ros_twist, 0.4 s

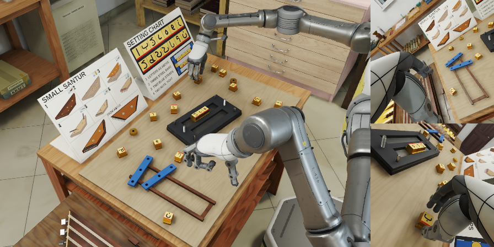R 777 -106 874, -1 0 -100, 4 100 0, 37, tips 14 24 134, 25 77 135, 7 77 135, -11 43 71. L 380 557 1154, 0 0 -100, -100 0 0, 104, tips 9 10 133, 26 -112 135, 6 -113 135, -11 -43 72. Base. Camera 163 1063 1843, 36 -62 -70, -86 -50 0

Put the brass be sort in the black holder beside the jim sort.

right_twist: {linear: {x: 0.000, y: -0.001, z: -0.031}, angular: {x: -0.01, y: -0.02, z: 0.00}}
right_gripper: {position: 0.024}
right_thumb: {thumb_x: 0.002, thumb_y: 0.016, thumb_z: 0.000}
right_index: {index_x: 0.000, index_y: -0.011, index_z: 0.000}
right_middle: {middle_x: 0.000, middle_y: -0.016, middle_z: -0.001}
right_ring: {ring_x: 0.000, ring_y: -0.001, ring_z: 0.004}
left_twist: {linear: {x: 0.000, y: 0.000, z: 0.000}, angular: {x: 0.00, y: 0.00, z: 0.00}}
left_gripper: {position: 0.104}
left_thumb: {thumb_x: 0.000, thumb_y: 0.000, thumb_z: 0.000}
left_index: {index_x: 0.000, index_y: 0.000, index_z: 0.000}
left_middle: {middle_x: 0.000, middle_y: 0.000, middle_z: 0.000}
left_ring: {ring_x: 0.000, ring_y: 0.000, ring_z: 0.000}
cmd_vel: {linear: {x: 0.000, y: 0.000}, angular: {z: 0.000}}
